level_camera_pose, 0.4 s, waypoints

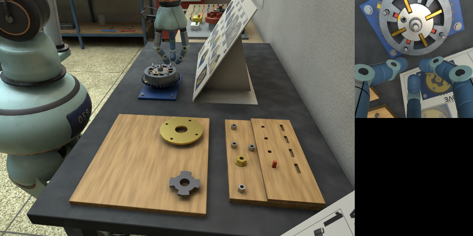R -21 272 716, 1 100 0, 87 -1 49, 17, tips 0 -18 147, 14 8 147, -14 8 147. Base. Camera 1246, -2 57 82, 100 3 0
R495568429501600500587499549017t500500500i500500500m500500500 B500500500

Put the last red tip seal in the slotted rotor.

R510571396500600500596500529017t500501500m500500499
